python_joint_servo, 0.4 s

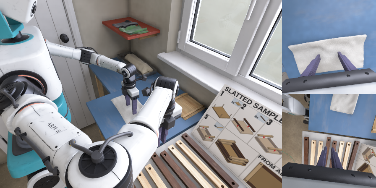R joints 114 73 -119 112 -86 82 -53, 399 -371 913, 0 -1 -100, 100 1 0, 17. L joints 62 5 -78 76 -120 92 65, 456 -20 774, 0 0 -100, -4 -100 0, 75. Torso joints 354. Base. Camera 147 -648 1452, 40 66 -63, 85 -52 -1
right.servo_j([1.986, 1.276, -2.077, 1.960, -1.505, 1.435, -0.928])
right.gripper.move(0.017)
left.servo_j([1.075, 0.092, -1.356, 1.329, -2.087, 1.597, 1.140])
left.gripper.move(0.075)
torso.move(0.354)
base.move(0.000, 0.000, 0.000)

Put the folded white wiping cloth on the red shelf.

right.servo_j([1.986, 1.276, -2.076, 1.959, -1.503, 1.436, -0.929])
left.servo_j([1.071, 0.091, -1.361, 1.323, -2.090, 1.589, 1.129])
left.gripper.move(0.065)
